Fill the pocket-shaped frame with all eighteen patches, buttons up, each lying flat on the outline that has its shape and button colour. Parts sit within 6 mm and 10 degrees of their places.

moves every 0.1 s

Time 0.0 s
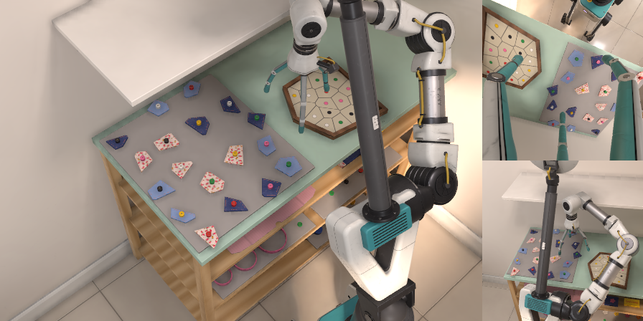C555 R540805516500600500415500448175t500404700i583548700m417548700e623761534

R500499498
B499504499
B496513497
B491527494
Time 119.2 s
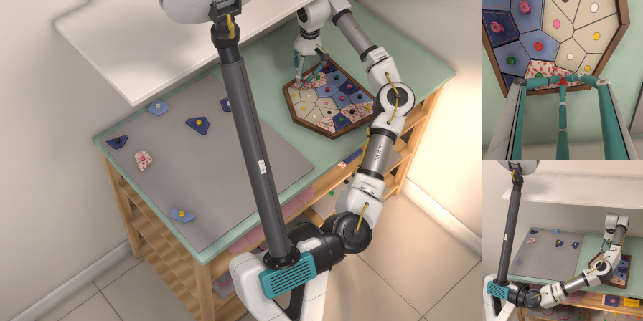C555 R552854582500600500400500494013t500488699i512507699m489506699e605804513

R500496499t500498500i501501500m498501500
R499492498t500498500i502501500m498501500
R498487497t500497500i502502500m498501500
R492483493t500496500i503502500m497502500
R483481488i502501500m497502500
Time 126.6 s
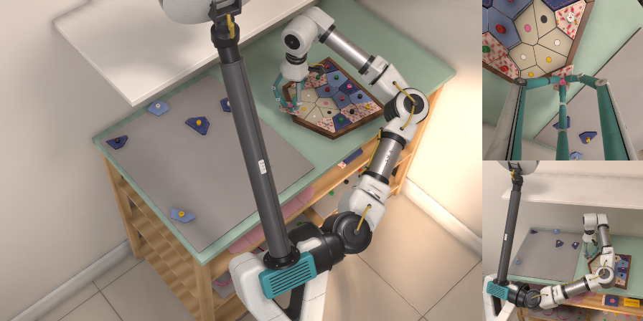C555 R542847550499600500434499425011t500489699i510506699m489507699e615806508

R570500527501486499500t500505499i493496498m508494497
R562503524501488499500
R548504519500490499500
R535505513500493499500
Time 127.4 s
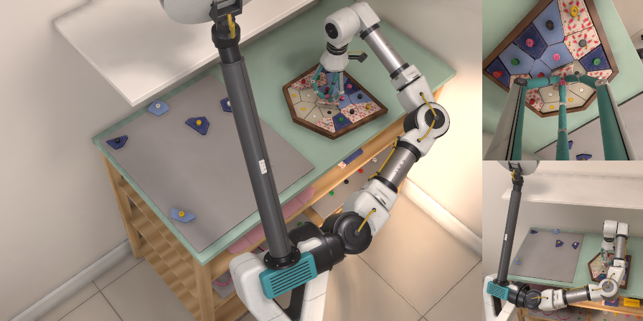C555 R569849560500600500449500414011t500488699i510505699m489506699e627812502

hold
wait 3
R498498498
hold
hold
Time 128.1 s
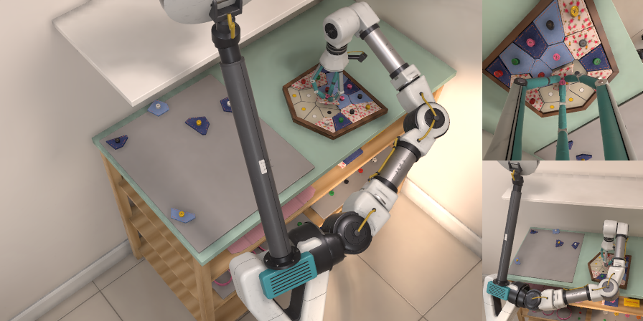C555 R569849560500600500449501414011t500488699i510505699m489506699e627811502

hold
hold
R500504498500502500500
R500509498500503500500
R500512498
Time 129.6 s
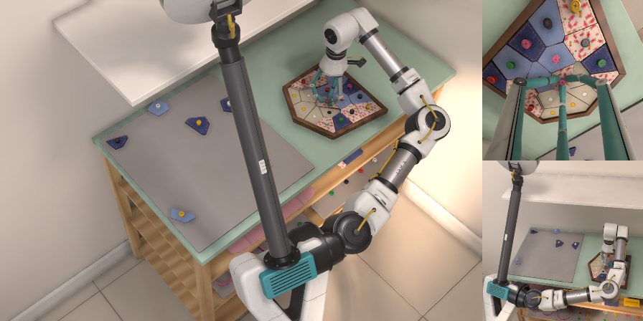C555 R570854561500600500446500416013t500487699i511506699m488507699e628814501

R500492499t500498500i502501500m498501500
R498487499t500498500i502501500m498501500
R491482498t500496500i504502500m497502500
R481481497501499501500m498501500e488490507
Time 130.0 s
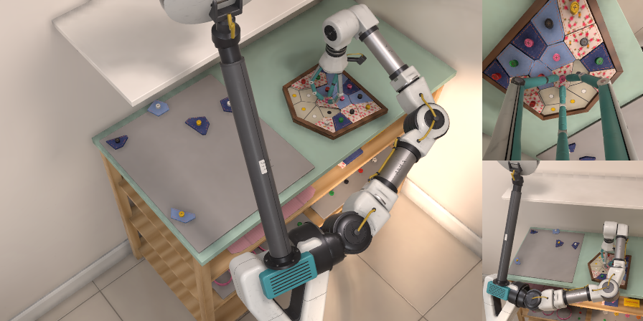C555 R568850561500600500446500416020t500483699i514508699m485508699e627813502

R466483496i503502500e481488511
R452486495502498501500e474487514
R437492495502497501500e465487519
R427496495502497502500m499501500e459488521
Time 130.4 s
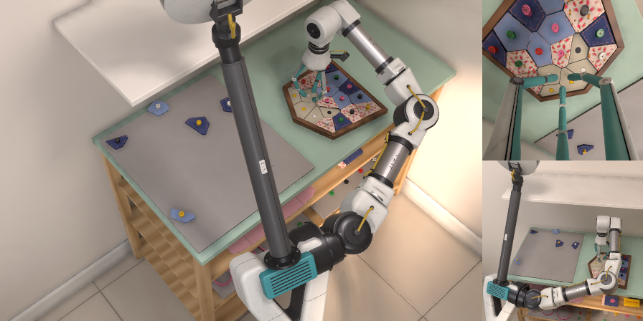C555 R553847560499600502449501414023t500482699i516509699m485509699e620808506

R421497494502496502500e453488522
R419498494503497503500e450488521
R419499494503496502500
R419499494503496503500
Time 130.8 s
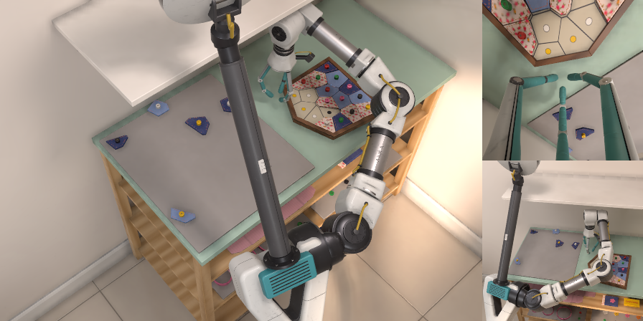C555 R526846559497600505452503412024t500482699i516509699m484509699e604803513

R419498493503496503500
R419499494502497503500
R419499494502497503500
R419498493503496503500
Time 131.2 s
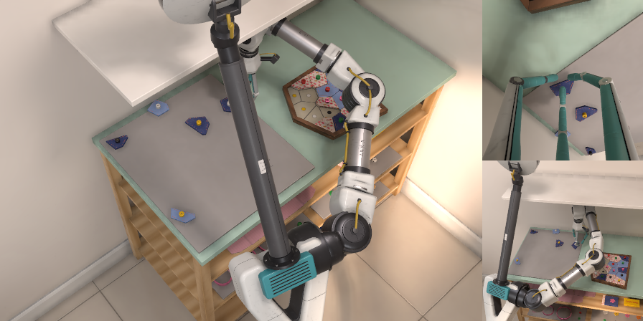C555 R500846558494600507455503411024t500482699i516509699m484509699e584800518

R419499493503496503500
R419499494503496503500e432496499
R419499494503497503500
R420499494503496503500
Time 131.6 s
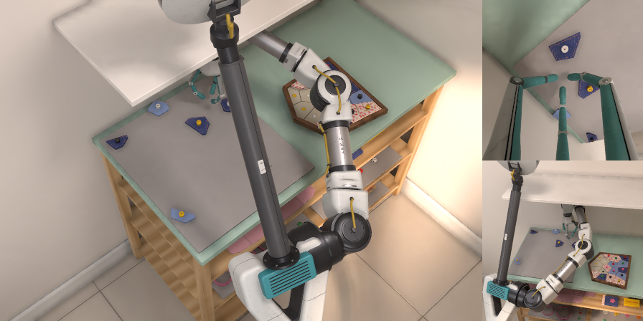C555 R473846557491599509459505409024t500482699i516509699m484509699e562798518

R420499494503496503500
R421499494503496503500
R426501494503497502500
R434504494503497502500
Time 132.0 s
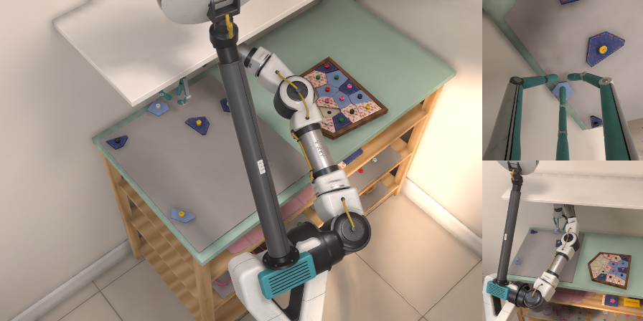C555 R447847556489599511463506407024t500482699i516509699m484509699e537798513

R449506495
R463506497502499502500
R479503498
hold
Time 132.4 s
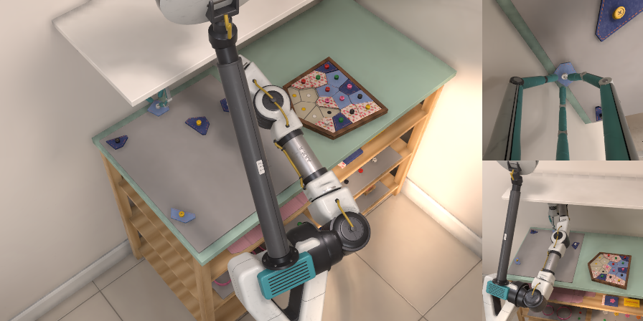C555 R435849556487598512464507407024t500482699i516509699m484509699e521801506

hold
hold
hold
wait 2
R501500497
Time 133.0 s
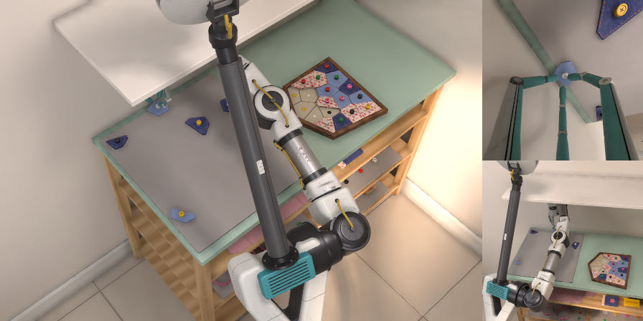C555 R435849556487598512464507407024t500482699i516509699m484509699e521801506

hold
hold
R501499498
hold
hold
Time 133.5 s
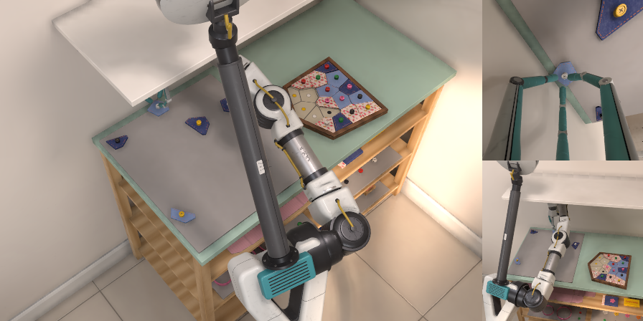C555 R435849556487598512464507407024t500482699i516509699m484509699e522801506

R501507498
R502514498
R502518498
R501514498t500502500i498499500m502499500
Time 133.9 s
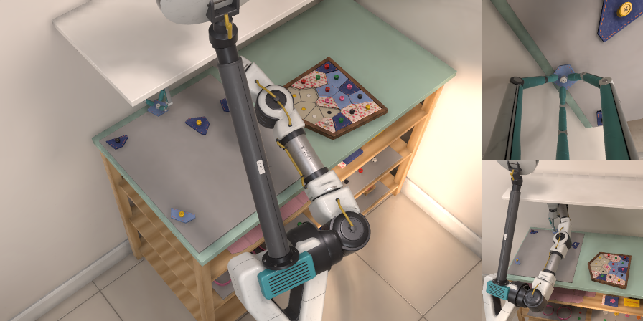C555 R435854556487598512464507407024t500482699i516509699m484509699e523802508

R500508498t500504500i496498500m503498500
R500503498m503498500
Rt500504500i497498500m503498500
Rt500504500i497498500m503498500
Ri497498501m503498501
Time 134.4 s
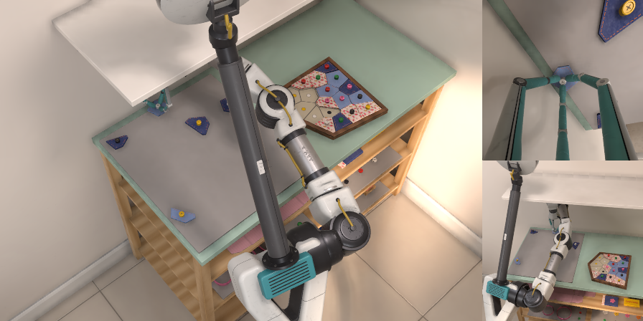C555 R435855556487598513464507407013t500488699i511506699m488507699e524803509

Rt500499500i501500500m499500500
Rt500503499i496498499m505497498
Rt500507498i493496497m509495496
Rt500506498m507496497
Rm508496497
R500496498t500505498i493496497
R500490498
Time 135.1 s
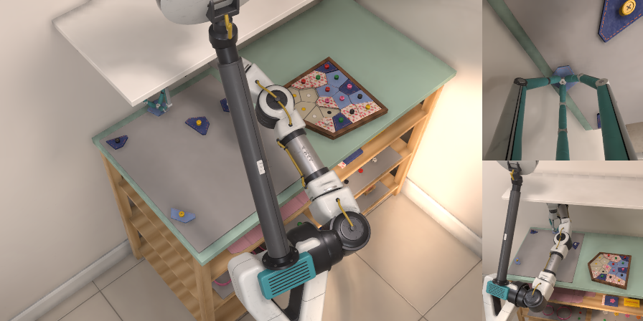C555 R435855556487598512464507407011t500489699i510506699m489506699e524803509

R505483499
R513478499500502500500
R526478501500505500500
R540482503500508500500
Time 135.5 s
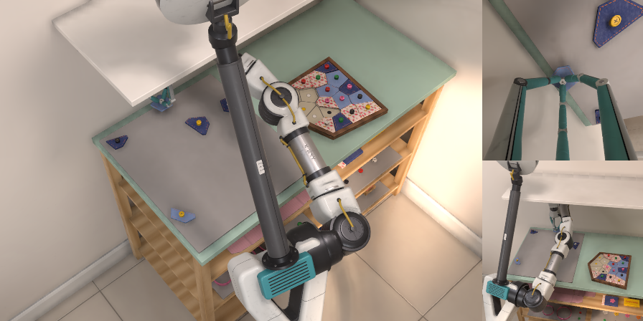C555 R440849556487598513461507408011t500489699i510506698m489507699e527800509

R555488505500512500500
R568493507500514500500
R576496507500516500500
R579499508500516500500
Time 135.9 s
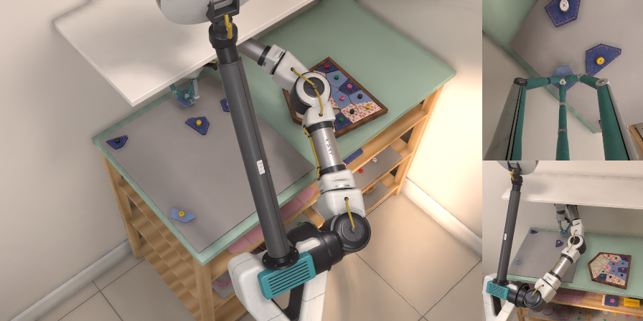C555 R462847559489598515447507415011t500489699i510506698m489506699e548798516

R580499508499517500500e570500511
R579499508499517499500
R579499508499517499500
R579498507499517499500
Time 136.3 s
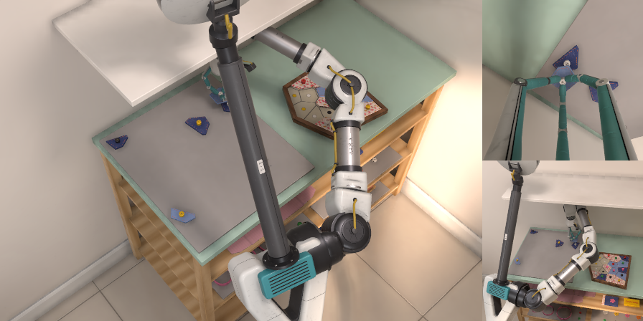C555 R488847562492598517432507427011t500489699i510506698m489506699e572798518

R579498507500517500500
R580499508500517499500
R579499508500517499500
R579499508499517499500e556510487
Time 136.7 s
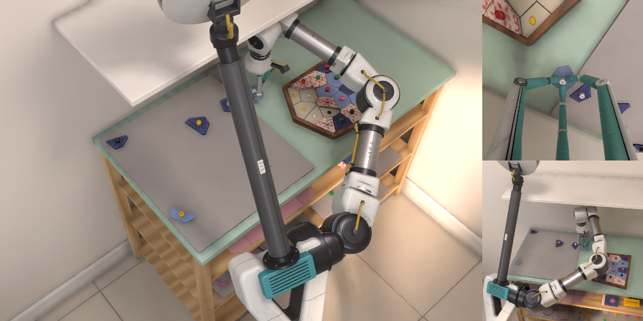C555 R515847564495598518419507441011t500489699i510506698m489506699e594800515

R579498508499517500500e553510484
R579498508500517500500e552511482
R576500508500516499500
R569502507500514499500
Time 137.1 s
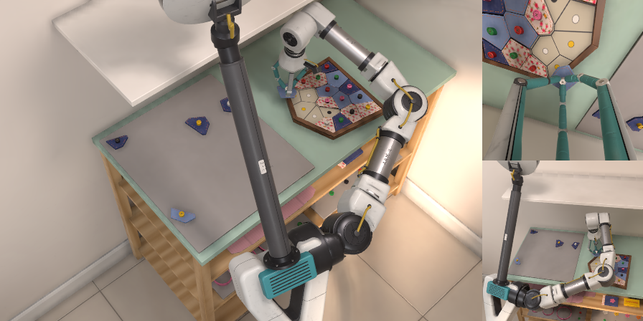C555 R541847567498598518410506458011t500489699i510506698m489506699e612803509

R557502506500512499500
R544503504500509499500
R528502502500506500500
R515501500
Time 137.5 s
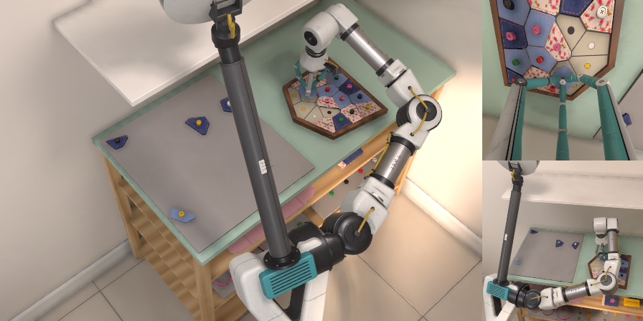C555 R555848569500598518406506467011t500489699i510506698m489506699e621807505

R505499499
R500498499500501499500
R499498499
hold
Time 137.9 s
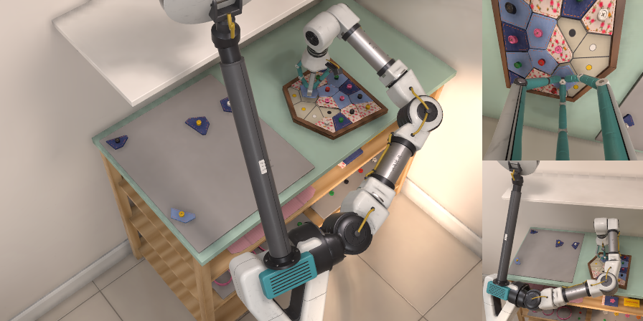C555 R556848569501598518406507468011t500489699i510506698m489506699e622808504

hold
R499503499
R499507499
R499511499500501500500
R500511499
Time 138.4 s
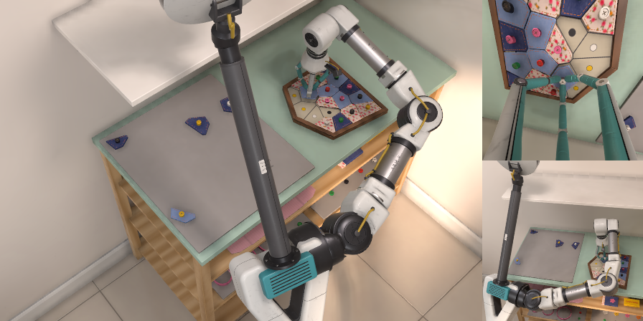C555 R556851569501598518405507468011t500489699i510506698m489506699e622808504

R501509499
R502507500
hold
hold
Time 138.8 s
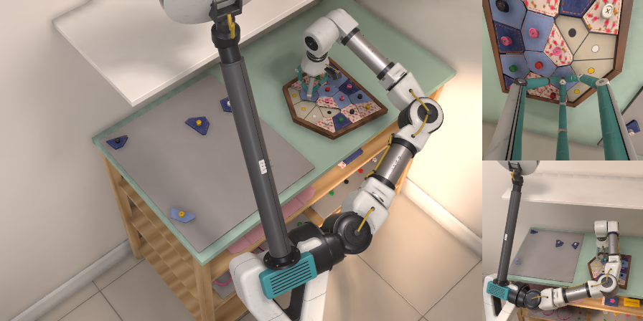C555 R556854569501598518405507469011t500489699i510506698m489506699e623810504

hold
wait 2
R499499500
hold
hold
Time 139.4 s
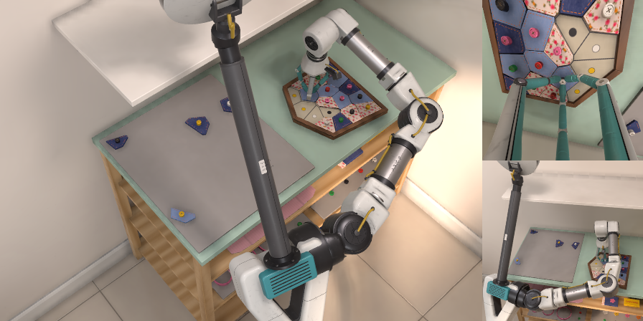C555 R556854570501598518405507469011t500489699i510506698m489506699e623810504

hold
Rt500504499i494497498m506496498
Rt500503499i495498499m504497499
hold
Ri496498499m504498499
Rt500501500i499499500m502499500
R499498499t500499500i501500500m500500499
Rt500499500i501501500m499501500
R500496499t500498500i502501500m498501500
R500492499t500498500i502502500m498501500
R498487498t500497500i503502500m497501500
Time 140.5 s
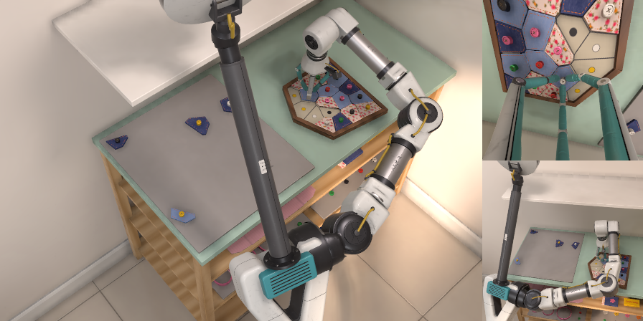C555 R556853570501598518405507469017t500486699i513507699m487508699e623810504

R491484496500499500500t500497500m498501500
R481483492500497500500t500497500m498501500e488490504
R466485487500496501500i501501501e480488509
R452488482500494501500i501501501e474486511
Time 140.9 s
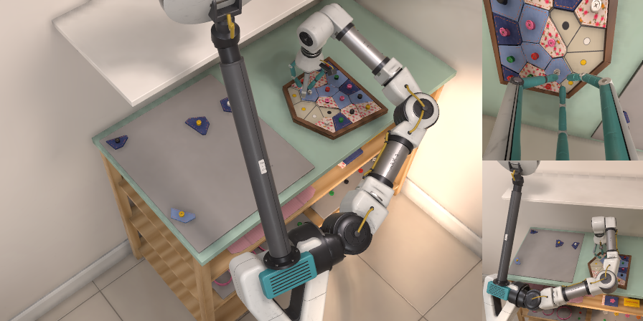C555 R549848568500598518406506466023t500482699i515509699m484509699e619806506

R438492478500492501500
R427496474500491501500i501500500
R421498473499490501500
R419499471499490502500
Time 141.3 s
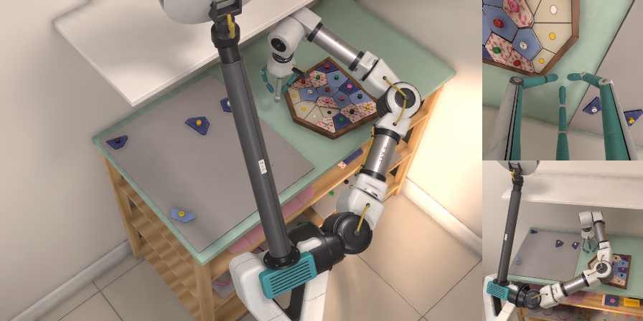C555 R526847560498598517410506457024t500482699i516509699m484509699e607802511

R419498471499490502500e447488516
R419499471499490502500
R419498471500491502500
R419499471500490502500
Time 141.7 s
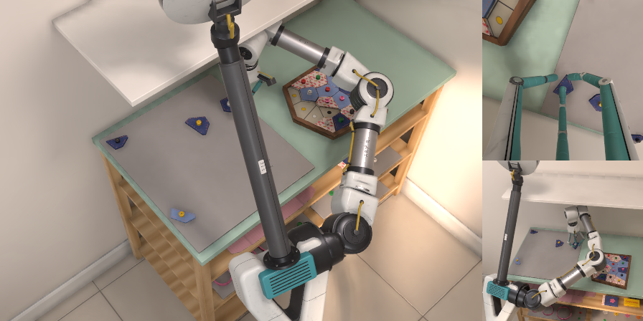C555 R499847551494599516415504447024t500482699i516509699m484509699e589797515

R419499472499491502500
R419499471499490502500
R419499471499490502500
R419499471499490502500e432499495
